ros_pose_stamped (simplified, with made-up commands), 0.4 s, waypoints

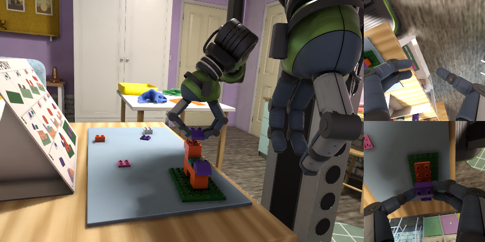R 378 132 118, 1 0 -100, -99 12 -1, 26, tips 0 -22 128, 12 21 130, -12 21 130. L 416 471 191, 1 1 -100, 43 90 1, 43, tips 0 31 129, 12 -30 131, -12 -30 130. Base. Camera 617 661 278, -35 -91 -21, -94 34 7
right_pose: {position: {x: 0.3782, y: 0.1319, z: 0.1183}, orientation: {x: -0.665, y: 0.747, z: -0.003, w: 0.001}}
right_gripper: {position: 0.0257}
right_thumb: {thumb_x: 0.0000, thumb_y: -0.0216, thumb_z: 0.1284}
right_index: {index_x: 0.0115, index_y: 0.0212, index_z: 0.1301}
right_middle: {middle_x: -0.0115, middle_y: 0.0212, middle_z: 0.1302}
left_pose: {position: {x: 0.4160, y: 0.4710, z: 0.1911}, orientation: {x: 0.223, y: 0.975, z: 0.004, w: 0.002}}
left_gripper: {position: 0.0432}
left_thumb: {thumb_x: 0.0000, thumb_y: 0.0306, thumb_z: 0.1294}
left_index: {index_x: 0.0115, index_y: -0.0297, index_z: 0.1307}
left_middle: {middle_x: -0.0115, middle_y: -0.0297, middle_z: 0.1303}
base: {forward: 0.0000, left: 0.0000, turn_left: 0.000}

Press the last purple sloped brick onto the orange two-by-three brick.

right_pose: {position: {x: 0.3777, y: 0.1328, z: 0.1010}, orientation: {x: -0.665, y: 0.747, z: 0.008, w: -0.003}}
right_gripper: {position: 0.0107}
right_thumb: {thumb_x: 0.0000, thumb_y: -0.0086, thumb_z: 0.1222}
right_index: {index_x: 0.0115, index_y: 0.0097, index_z: 0.1251}
right_middle: {middle_x: -0.0115, middle_y: 0.0097, middle_z: 0.1252}
left_pose: {position: {x: 0.4160, y: 0.4710, z: 0.1910}, orientation: {x: 0.222, y: 0.975, z: 0.004, w: 0.002}}
left_thumb: {thumb_x: 0.0000, thumb_y: 0.0307, thumb_z: 0.1293}
left_index: {index_x: 0.0115, index_y: -0.0298, index_z: 0.1306}
left_middle: {middle_x: -0.0115, middle_y: -0.0298, middle_z: 0.1302}
base: {forward: -0.0001, left: -0.0001, turn_left: 0.000}
